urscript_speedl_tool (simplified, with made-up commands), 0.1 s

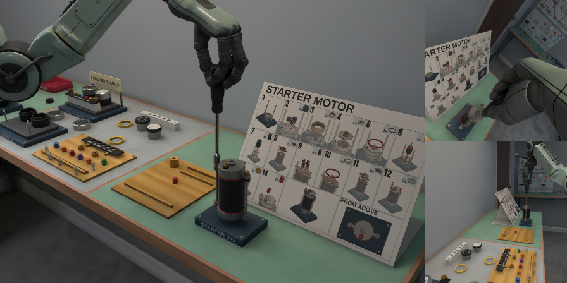R 4 250 840, 0 100 1, 89 1 -46, 18, tips 18 45 149, 28 77 150, 5 88 151, -16 63 143. Base. Camera 580, 0 42 91, 100 1 0

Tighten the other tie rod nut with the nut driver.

speedl(in_tool([0.009, 0.016, -0.001, -0.01, 0.01, 1.30]), a=5)
rq_move(247)
set_thumb([0.000, 0.000, 0.000])
set_index([0.000, 0.000, 0.000])
set_middle([0.000, 0.000, 0.000])
set_ring([0.000, 0.000, 0.000])
set_base([0.000, 0.000, 0.00])
